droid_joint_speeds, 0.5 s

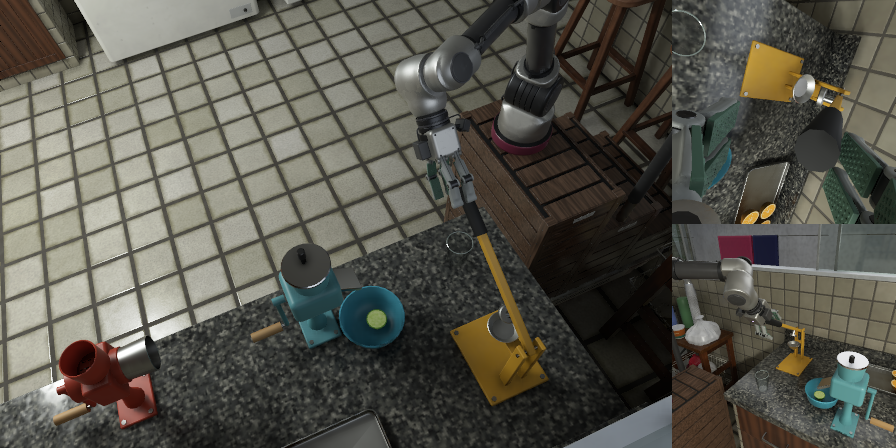R joints -27 13 79 38 71 20, 735 264 353, 0 65 -76, 0 76 65, 79. Camera 1113 771 1220, -13 -53 -84, -92 38 -10

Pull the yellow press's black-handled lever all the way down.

[0.05, 0.04, 0.42, -0.07, -0.30, -0.25, 0.31]
